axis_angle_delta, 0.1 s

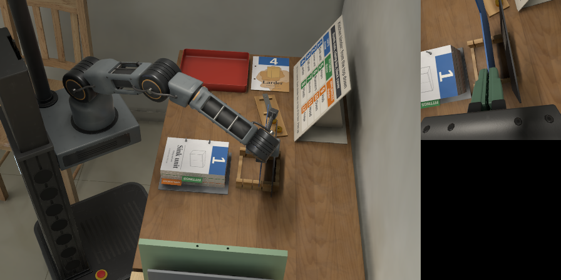R 454 -428 197, 40 53 -75, 79 -61 0, 1. Base. Camera -247 -1382 1464, 33 61 -73, 88 -48 0

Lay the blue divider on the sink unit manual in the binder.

position: -2.4 1.1 3.5; rotation: 0.81 0.10 -0.57 12.2; gripper: 0.0
base: 0.0 0.0 0.0
